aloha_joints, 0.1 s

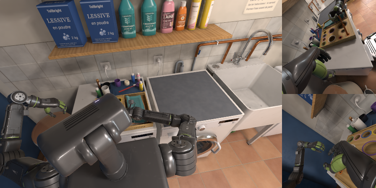R joints 50 32 -71 112 51 -7 100, 401 120 156, -32 95 4, 95 32 -4, 17, tips 15 24 124, 15 69 125, 6 44 74, -9 40 65, -22 40 59. L joints 50 61 -21 84 98 -98 -52, 463 388 133, -1 0 -100, -38 92 0, 42, tips 15 -19 125, 21 -75 125, 4 -76 126, -13 -76 122, -27 -77 110. Torso joints 377. Base. Camera -106 -72 788, 69 -8 -72, -16 -99 -5
[0.877, 1.063, -0.364, 1.459, 1.709, -1.717, -0.903, 0.43, 0.015, -0.019, 0.125, 0.021, -0.075, 0.125, 0.004, -0.076, 0.126, -0.013, -0.076, 0.122, -0.027, -0.077, 0.110, 0.871, 0.562, -1.247, 1.962, 0.883, -0.124, 1.739, 0.18, 0.015, 0.024, 0.124, 0.015, 0.069, 0.125, 0.006, 0.044, 0.074, -0.009, 0.040, 0.065, -0.022, 0.040, 0.059, 0.377, 0.000, 0.000, 0.000]

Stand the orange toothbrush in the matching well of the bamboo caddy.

[0.877, 1.064, -0.364, 1.461, 1.709, -1.717, -0.902, 0.43, 0.015, -0.019, 0.125, 0.021, -0.075, 0.125, 0.004, -0.075, 0.126, -0.013, -0.076, 0.122, -0.027, -0.077, 0.110, 0.817, 0.554, -1.198, 1.978, 0.849, -0.147, 1.734, 0.16, 0.015, 0.026, 0.124, 0.015, 0.067, 0.125, 0.006, 0.043, 0.073, -0.009, 0.040, 0.066, -0.022, 0.040, 0.059, 0.377, 0.000, 0.000, 0.000]
